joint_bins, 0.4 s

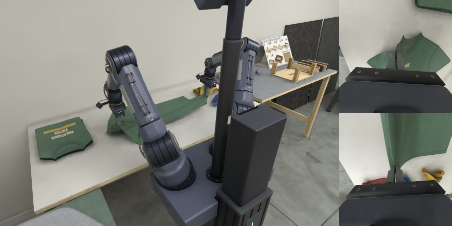R joints 28 34 11 79 -27 54 -99, 540 -414 966, 15 0 -99, 99 1 15, 3. L joints -17 35 -21 94 -11 44 97, 532 213 966, 15 0 -99, 99 1 15, 3. Torso joints 545. Base. Camera -470 478 1589, 74 -44 -50, -52 -85 -3

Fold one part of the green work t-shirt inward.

130 105 134 130 136 136 122 0 112 104 122 130 120 141 134 0 128 128 128 128
